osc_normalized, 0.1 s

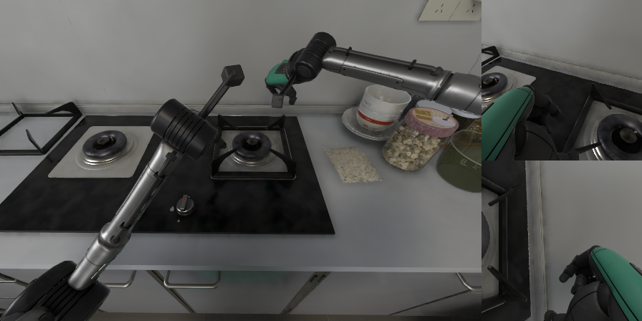R 731 -127 131, 43 -35 -83, 71 70 7, 27, tips 15 17 124, 15 76 125, 6 43 74, -10 40 66, -21 39 59. L 543 63 129, 43 -36 -83, -71 -70 -7, 27, tips 15 -17 124, 15 -76 126, 6 -44 74, -10 -40 66, -21 -40 59. Base. Head 0 35. Camera 170 0 432, 70 0 -71, 0 -100 0

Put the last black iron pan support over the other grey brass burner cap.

[0.000, 0.000, 0.000, 0.000, 0.000, 0.000, 0.44, 0.000, 0.000, 0.000, 0.000, 0.000, 0.000, 0.000, 0.000, 0.000, 0.000, 0.000, 0.000, 0.000, 0.000, 0.000, 0.000, 0.000, 0.000, 0.000, 0.000, 0.000, 0.42, 0.000, 0.000, 0.000, 0.000, 0.000, 0.000, 0.000, 0.000, 0.000, 0.000, 0.000, 0.000, 0.000, 0.000, 0.000, 0.000, 0.009, 0.000, 0.000, 0.000]
